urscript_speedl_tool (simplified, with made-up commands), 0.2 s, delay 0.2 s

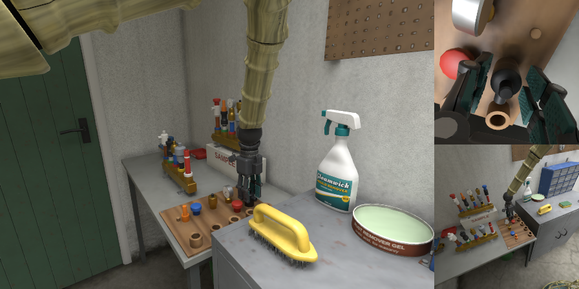R 103 403 729, 0 100 -1, 80 0 59, 46. Camera 449, -1 28 96, 100 4 0

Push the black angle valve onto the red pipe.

speedl(in_tool([0.001, 0.002, 0.001, 0.00, 0.00, 0.00]), a=5)
rq_move(151)
